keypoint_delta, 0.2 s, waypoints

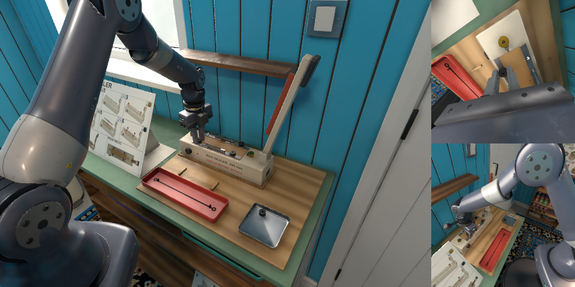R -89 495 714, 0 100 1, 71 -1 70, 19. Base. Camera 600, -3 59 81, 100 6 0

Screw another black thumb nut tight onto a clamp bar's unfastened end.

R500499500495501517506501482 B500500500
